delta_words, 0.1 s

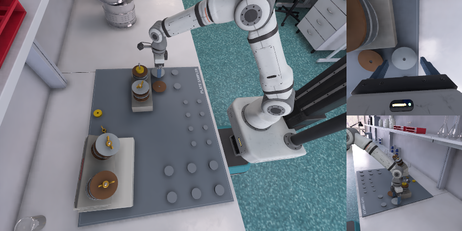R -18 662 629, 0 100 1, -13 -1 99, 89. Base. Camera 710, 9 89 45, 99 -10 0

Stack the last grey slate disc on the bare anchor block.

R left 2 down 16 B500500500
